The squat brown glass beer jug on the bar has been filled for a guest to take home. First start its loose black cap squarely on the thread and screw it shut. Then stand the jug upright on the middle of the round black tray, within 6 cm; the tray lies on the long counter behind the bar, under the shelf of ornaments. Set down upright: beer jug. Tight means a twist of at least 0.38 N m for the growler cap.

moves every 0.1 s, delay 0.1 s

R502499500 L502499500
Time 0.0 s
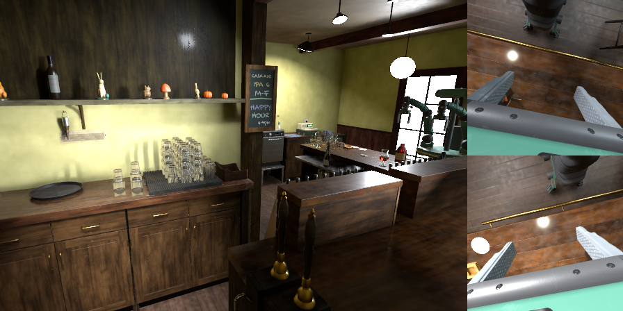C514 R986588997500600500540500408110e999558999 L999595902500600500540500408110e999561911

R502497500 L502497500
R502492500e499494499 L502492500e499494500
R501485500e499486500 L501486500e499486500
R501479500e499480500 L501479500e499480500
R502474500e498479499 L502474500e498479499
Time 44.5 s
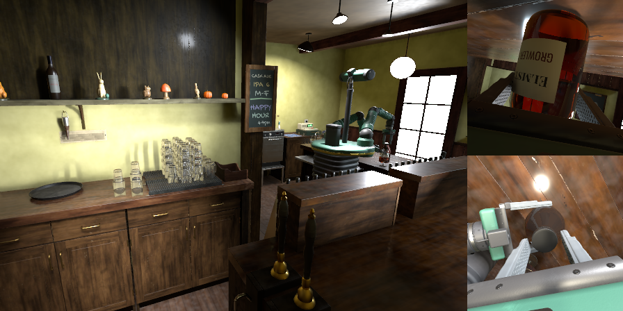C514 R903635921500600501600500502064e836547883 L908661921593535490511500599096e823561925

R499497499
R499491499500502500500
R499483499
R498471496
R498462492 L499497499
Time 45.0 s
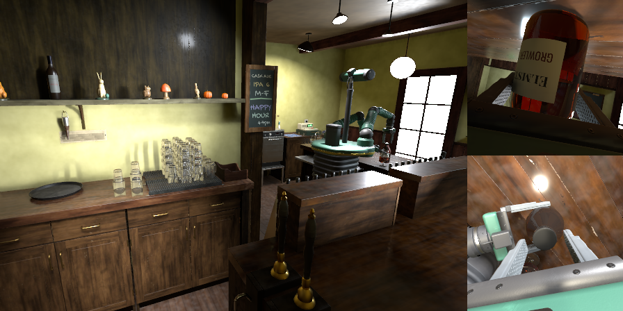C514 R903631920500600500600500498067e836546883 L908661920593535491510500599096e823561924

R496462478 L499490501500499500500
R494469464 L498479503
R492473455 L497461507500497499500
R490475453 L493449511500496498500
R489476452 L487444515500495498500
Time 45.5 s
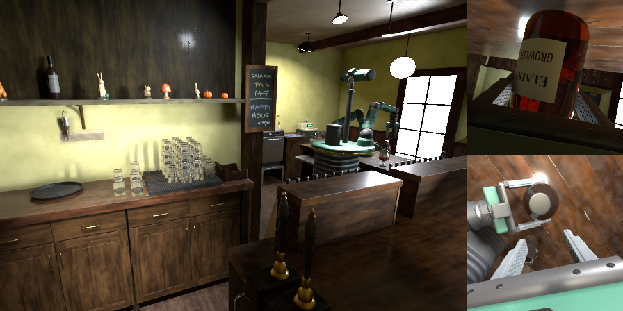C514 R902614905500600501600500498067e830535873 L908652923593536494507500600096e819555924

R490476452499500500500 L482444520500494498500
R491477454 L478445524500494498500
R492477454 L477447526500493498500
R492478456 L477448526500493498500
R492480460 L477448525501493498500
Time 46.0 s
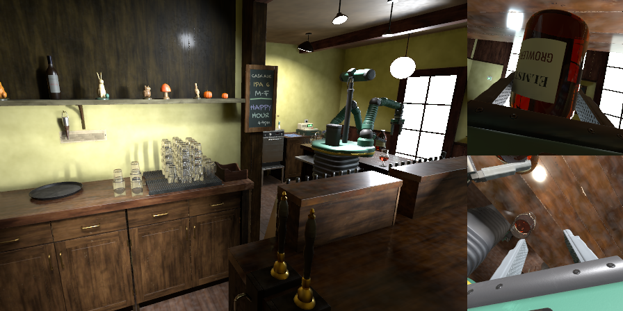C514 R898603881501600501600499498067e823525858 L898626934593536504496500600096e800533925

R494485470 L476447526501492498500
R495489479 L476448527500492498500
R496494490 L476449529500492498500
L476449530500491498500
L476450530500491498500
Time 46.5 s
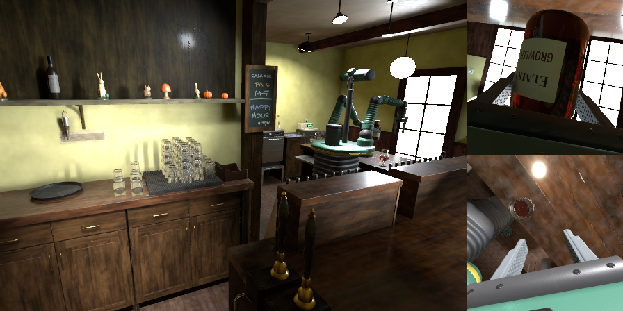C514 R897598869500600500600500498067e820522851 L886602948592536517482499598096e773520923

L478454527501492497500
L483463521501493497500
L488473513500495498500
L494483505
L498491501
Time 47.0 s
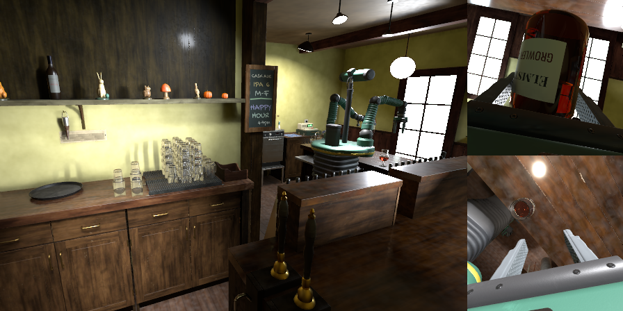C514 R896598869500600500600500498067e820522851 L877585959589535528471500596096e754517921

L500496499501500499500
hold
hold
hold
L496495498
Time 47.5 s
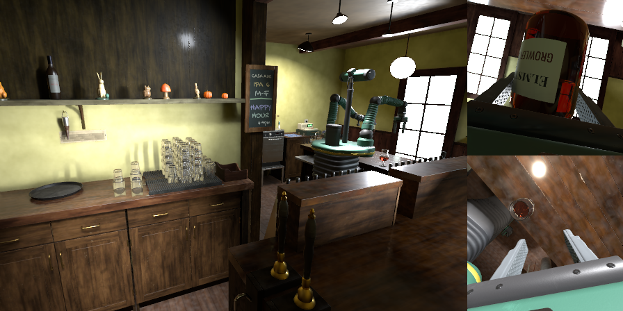C514 R897598870500600500600500498067e820522851 L878585960590535528470500596096e754517921

R496498497 L496494497
R496498496 L497494497
L497495497
hold
hold
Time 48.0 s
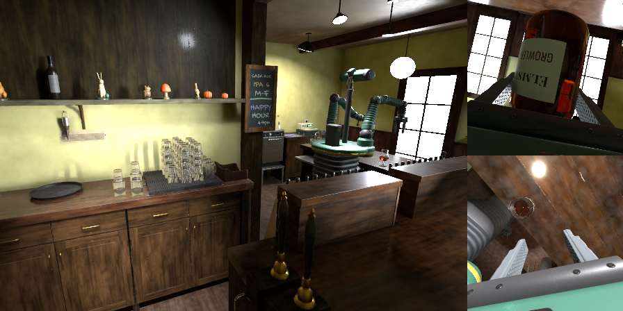C514 R896598869500600500600500498067e819522850 L877584959590535528471500596096e753517920

hold
B498499500
R498498499 B494497499
B488494499
B482491499
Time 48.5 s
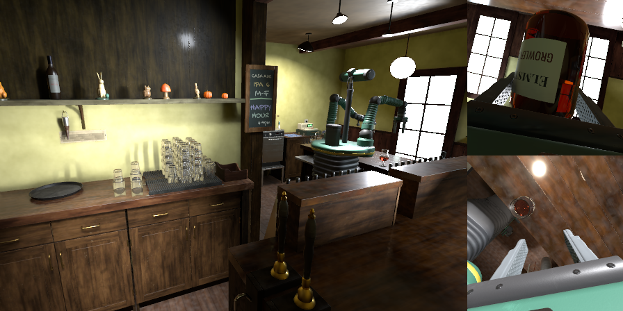C514 R896598868500600500600500498067e819522849 L877585958590535528471500596096e752517919

B476488498
B471486497
B466484497
B461481497
B456479496
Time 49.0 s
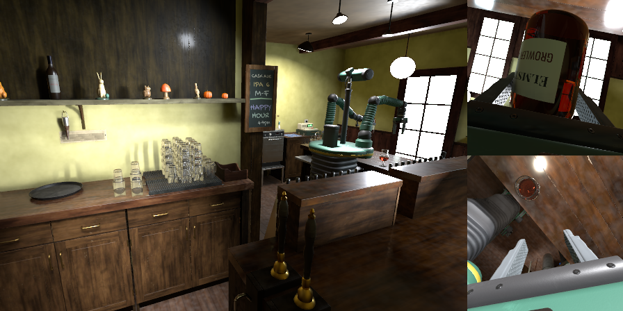C514 R885597852500600500600500497067e809521836 L867584942590535527472500596096e743517907

B452477496
B448475495
B444474495
B442473495
B440471495
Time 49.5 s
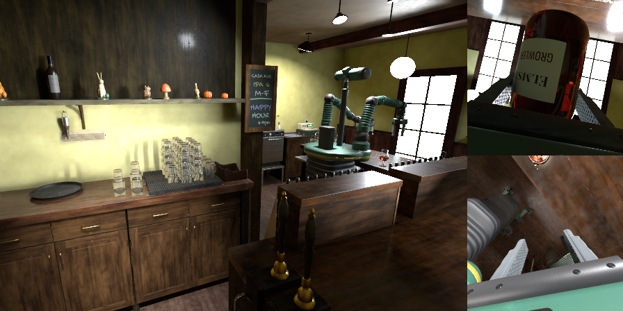C514 R866598824500600500600500495067e791521810 L850584915590535525473500596096e726517882

B438470495
B436470494
B436470494
B436469495
B436469495
